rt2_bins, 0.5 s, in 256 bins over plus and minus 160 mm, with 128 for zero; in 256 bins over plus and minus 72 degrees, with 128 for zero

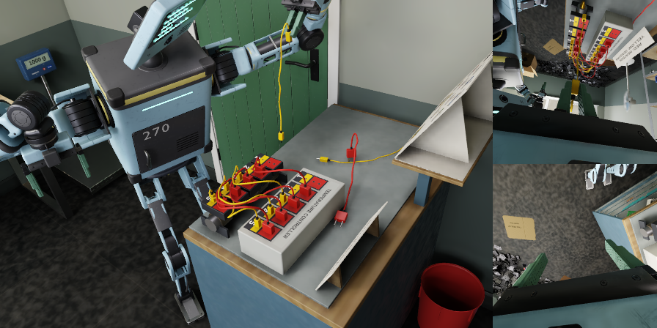R 321 -367 310, 0 0 -100, 0 100 0, 110. L 311 364 485, 23 -66 -71, 94 33 0, 14. Base. Camera 1303 -342 936, -71 36 -60, 52 85 -11

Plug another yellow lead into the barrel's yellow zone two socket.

0 128 128 128 128 128 128 0 152 164 128 128 128 128 255 128 128 128
